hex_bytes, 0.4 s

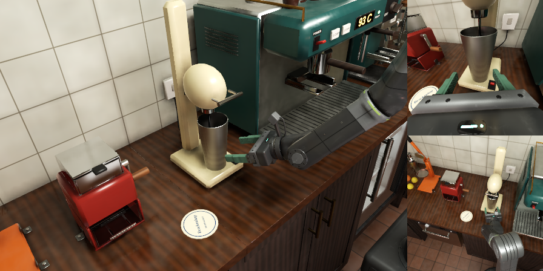R 53 589 776, -81 34 48, 50 -2 86, 83. Camera 718, -4 57 82, 100 8 0

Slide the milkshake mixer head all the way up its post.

B267C97785BFA9F87E8E3
